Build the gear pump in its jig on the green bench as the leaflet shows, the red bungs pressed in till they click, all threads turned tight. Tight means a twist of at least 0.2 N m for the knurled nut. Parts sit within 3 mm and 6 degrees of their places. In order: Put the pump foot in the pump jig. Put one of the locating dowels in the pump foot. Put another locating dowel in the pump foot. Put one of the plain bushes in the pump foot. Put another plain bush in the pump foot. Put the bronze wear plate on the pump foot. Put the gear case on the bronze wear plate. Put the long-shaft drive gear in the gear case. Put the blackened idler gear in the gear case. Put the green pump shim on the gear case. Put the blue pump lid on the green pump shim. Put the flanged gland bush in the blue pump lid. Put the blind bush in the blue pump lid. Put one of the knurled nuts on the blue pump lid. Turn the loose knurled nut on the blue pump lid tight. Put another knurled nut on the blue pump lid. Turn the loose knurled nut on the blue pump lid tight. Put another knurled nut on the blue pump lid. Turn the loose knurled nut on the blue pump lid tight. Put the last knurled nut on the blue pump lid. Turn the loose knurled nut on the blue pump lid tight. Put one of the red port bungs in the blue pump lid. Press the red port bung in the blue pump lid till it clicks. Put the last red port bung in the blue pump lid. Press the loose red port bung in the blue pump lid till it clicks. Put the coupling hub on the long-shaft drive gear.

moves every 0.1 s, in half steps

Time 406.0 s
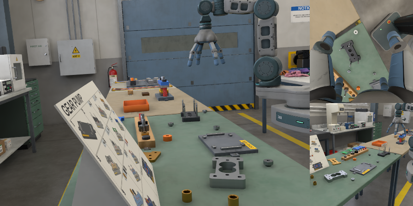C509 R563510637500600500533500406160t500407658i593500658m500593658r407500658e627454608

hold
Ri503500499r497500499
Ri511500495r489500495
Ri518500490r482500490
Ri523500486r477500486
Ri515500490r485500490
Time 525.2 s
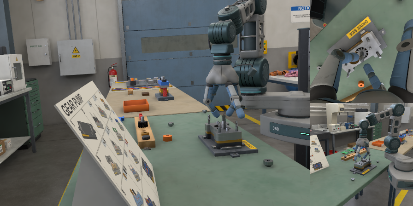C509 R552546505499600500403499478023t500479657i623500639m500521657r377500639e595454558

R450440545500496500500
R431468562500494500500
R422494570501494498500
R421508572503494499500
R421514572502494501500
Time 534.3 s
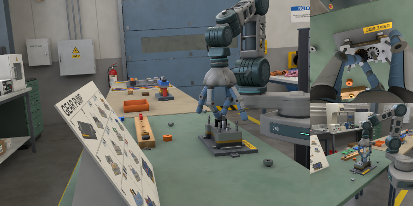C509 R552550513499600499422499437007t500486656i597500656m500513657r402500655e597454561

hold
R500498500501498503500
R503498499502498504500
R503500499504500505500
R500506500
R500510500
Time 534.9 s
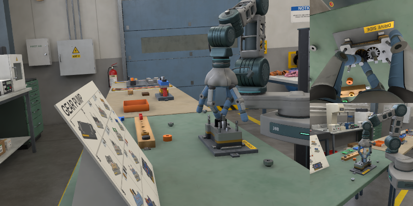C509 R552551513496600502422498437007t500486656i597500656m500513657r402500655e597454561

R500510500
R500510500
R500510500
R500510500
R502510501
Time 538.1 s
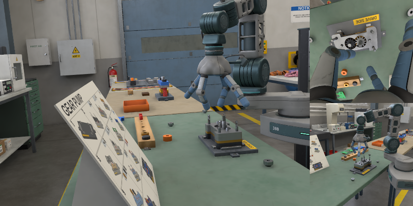C509 R543539502497600501422499438047t500467657i623500639m500533657r377500639e593454555

R432484414498502499500
R433490412498502499500
R432492414500504500500
R430494413
R431494411500502500500e438528420
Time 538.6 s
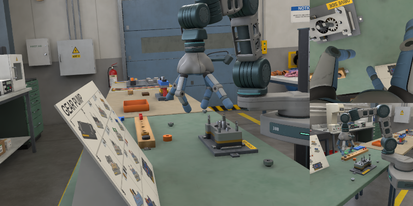C509 R525536479499600502420500440047t500467657i624500638m500533657r376500639e577457531

R430492413497502501500
R430494413497502501500
R431494411
R433494412500502500500
R441496426500504500500
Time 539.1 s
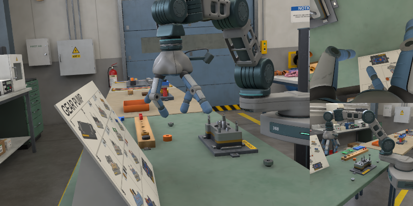C509 R508534456500600501419501441047t500467657i624500638m500533657r376500639e561468508

R459500451
R476500470
R483498478
R483500478
R484502477
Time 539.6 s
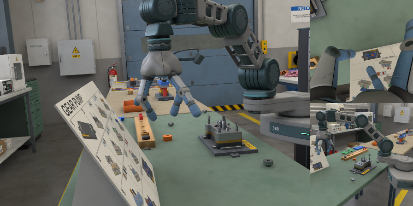C509 R501534448500600501419501442047t500467657i624500638m500533657r376500639e556475495

R482502476499502502500e501512459
R484502477e509510449
R484506477498500499500e501516459
R485510478500500500500e483528474
R484512484e479532485
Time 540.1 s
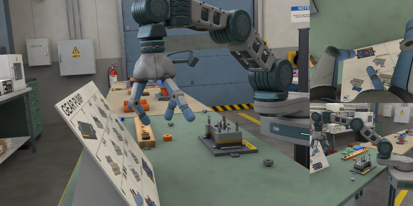C509 R497536442500600500418500442047t500467657i624500638m500533657r376500639e555480484

R489506491e485520489
Re494506494
R501500498
hold
hold
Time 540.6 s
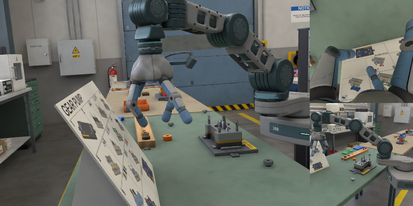C509 R496536441500600500418500443047t500467657i624500638m500533657r376500639e553483483

B499500501
B494500509
B486500522
B476499537
R506496497 B468499549
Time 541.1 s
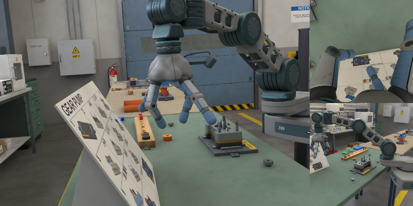C509 R507536436500600500422500438047t500467657i624500638m500533657r376500639e562483482

B462498558
R500498500 B457497565
B452497571
R503498499 B450497572
B450496573
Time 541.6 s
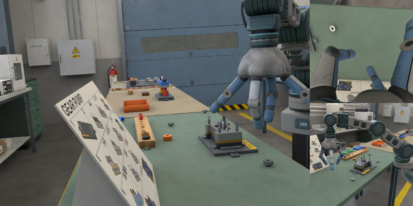C509 R563536421500600500442500419047t500467657i624500638m500533657r376500639e598483480

B452496573
B454497567
B459497558
R494502503 B465498549
B473499539
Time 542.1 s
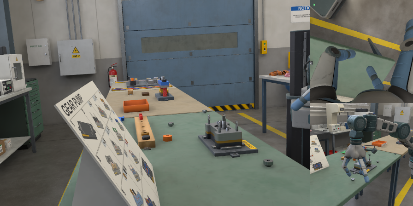C509 R609536421500600500461500408047t500467657i624500638m500533657r376500639e634483487

B481499526
R495502501 B490499515
R496502500 B497499503
B501499493
B501499484
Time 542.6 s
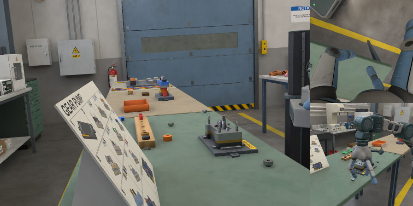C509 R616536423500600500464500407047t500467657i624500638m500533657r376500639e640483490

B502499475
R498498503 B502499466
B503499458
B503499450
R499500502 B504499444
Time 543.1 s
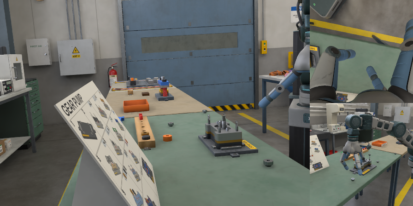C509 R589536434500600500450500413047t500467657i624500638m500533657r376500639e625483495

B504499438
B504499433
R499500502 B504499429
B505499425
B505499422
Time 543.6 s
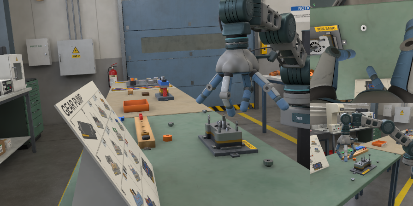C509 R548536461500600500429500430047t500467657i624500638m500533657r376500639e600483510

B505499420
B505499419
B505499419
B504499421
B504499423
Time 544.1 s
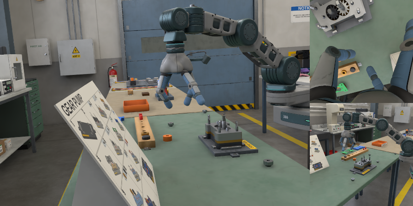C509 R512536505500600500411500455047t500467657i624500638m500533657r376500639e577482535

R500498500 B504499426
B504499429
B504499434
B504499440
B503499447
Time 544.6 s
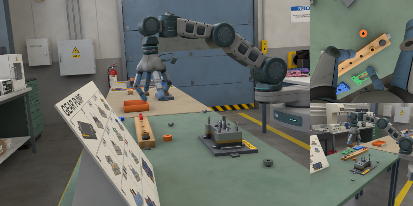C509 R494536547500600500402500479047t500467657i624500638m500533657r376500639e564483562

R501500498 B502499454
B502499460
R499500497 B501499468
R499500497 B501499477
B500499486
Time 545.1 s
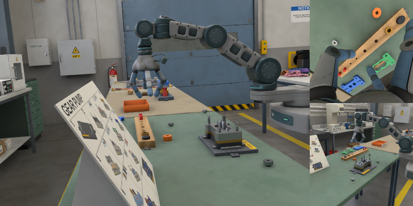C509 R489536569500600500400500491047t500467657i624500638m500533657r376500639e560483576

R500498496 B500499494
hold
hold
R499500502
hold
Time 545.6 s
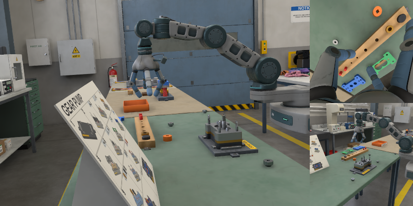C509 R489536569500600500400500491047t500467657i624500638m500533657r376500639e560483577

hold
hold
B504500500
B515500500
B530500502
B543501507
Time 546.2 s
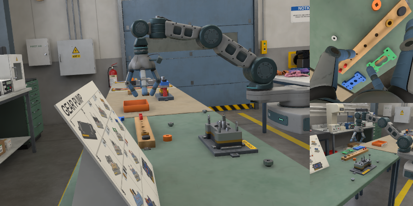C509 R485535572500600500400500493047t500467657i624500638m500533657r376500639e553483579

B552501511
B556502509
B554502507
B547502505
B536502503
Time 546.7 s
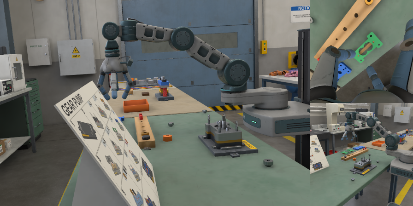C509 R454536567500600500400500492047t500467657i624500638m500533657r376500639e525483575

B522502503
hold
hold
hold
hold
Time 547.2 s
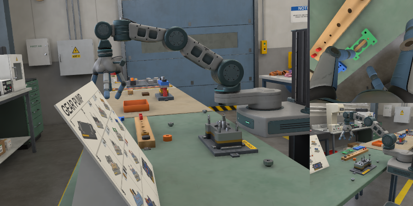C509 R449536565500600500400500491047t500467657i624500638m500533657r376500639e520483573

hold
hold
hold
hold
hold
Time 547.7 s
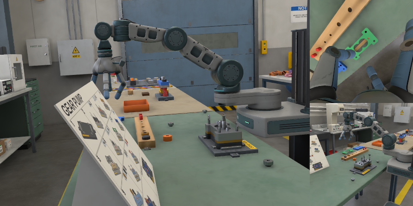C509 R449536566500600500400500491047t500467657i624500638m500533657r376500639e520483574

R500520500 B500500500
R501542503
R501564503
R502576504
R502584504
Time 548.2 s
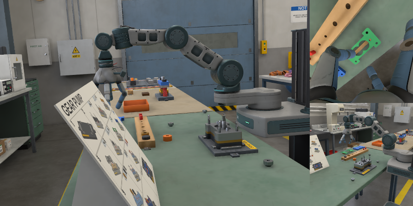C509 R449549566500600500400500491047t500467657i624500638m500533657r376500639e521481574

R501582503
R501564503
R502542501
R502520501
R500506500500502500500
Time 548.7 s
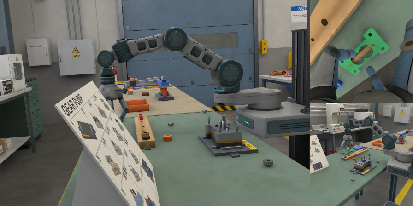C509 R450563567500600500400500491047t500467657i624500638m500533657r376500639e520483574

hold
hold
R500512500
R500526500500498500500
R500534500
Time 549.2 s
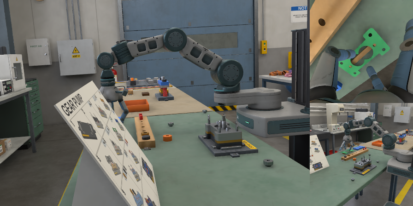C509 R450565566500600500400500492047t500467657i624500638m500533657r376500639e519484574

R500530500
R500522500
R500512500
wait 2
Rt500505500m500496500
Rm500501500
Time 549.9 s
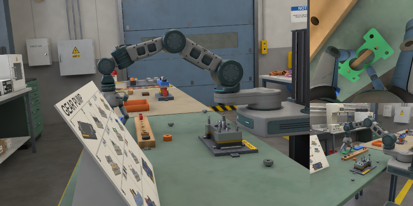C509 R449571566500600500400500491046t500468657i624500638m500532657r376500639e518485574

Rt500505500m500501500
Rt500506500
Rt500506500
Rt500506500
Rt500507499m500499500
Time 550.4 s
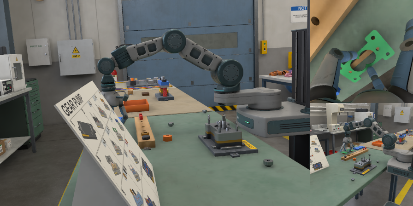C509 R450570566500600500400500491042t500474658i624500638m500535658r376500639e518485574

Rt500507499
Rt500507499
Rt500505500
Rt500502499i500500501m500495499
Rt500507496i497500503m500487495r502500502
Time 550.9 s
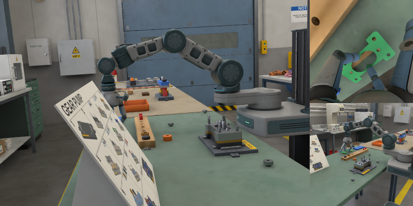C509 R450570566500600500400500491036t500480658i624500638m500536658r376500639e518485574

Rt500512493i494500506m500478492r506500505
Rt500513493i493500506m500477491r507500506
Ri493500505r507500506
Ri493500505r507500505
Ri493500505r507500505
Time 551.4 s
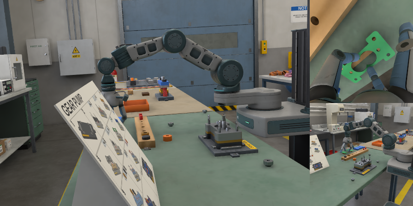C509 R449570566500600500400500491036t500480657i615500645m500535657r384500645e518485574

Ri493500505r507500505
Ri493500505r507500505
R500502500i493500505r507500505
R503482499i493500504r504500503
R510458494r501500500
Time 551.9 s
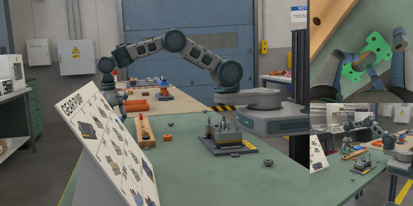C509 R450568566500600500400500491036t500480657i604500653m500535657r394500653e519485574

R538446478i498500501r497500498
R568452463i497500501
R586462453i496500502r497500498
R589472450
R592478450i496500502
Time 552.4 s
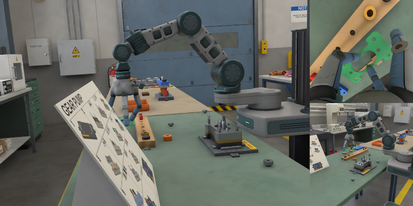C509 R469558556499600500400499491036t500480657i599500655m500535657r391500650e533469570

R592478450
R592478450
R592478450
R590478449
R590478449
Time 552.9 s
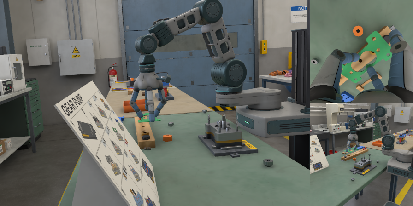C509 R493552543499600500400499491036t500480657i597500656m500535657r391500650e553458566

R592480450
R592480450501500498500
R592478450
R590478449
R590478449
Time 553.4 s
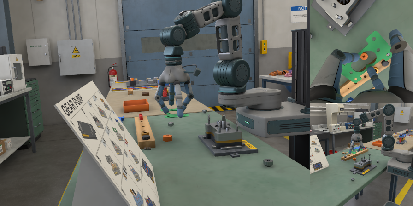C509 R517546529499600501400499491036t500480657i597500656m500535657r391500650e572454565

R590478449
R592478450
R591478451
R589478450500500500500
R589482450
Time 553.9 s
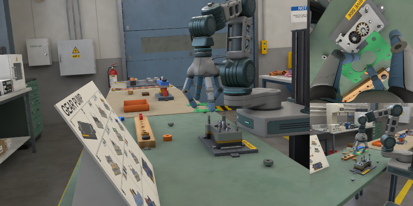C509 R539541517499600501400499491036t500480657i597500656m500535657r391500650e587455567

R584502452
R573524459
R544538477
R516538493
R500524500
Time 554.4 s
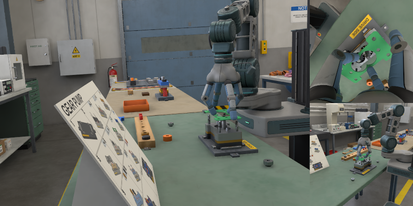C509 R554548509499600501400499491036t500480657i597500656m500535657r391500650e590455565

R497508501
hold
hold
hold
R502502501498500499500
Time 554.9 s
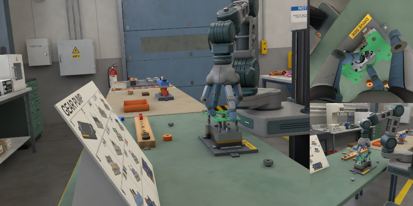C509 R554548509499600501400500491036t500480657i597500656m500535657r391500650e590455565

R503506502
R502508504
R500510500
R500510500
R500512500
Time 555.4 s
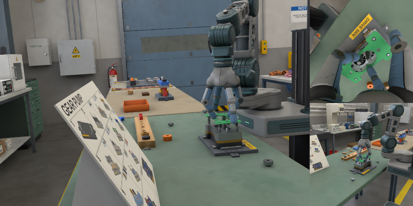C509 R555550509500600500400500491036t500480657i597500656m500535657r391500650e590455565

R500512500
R500510500
R500510500
R500510500
R500512500
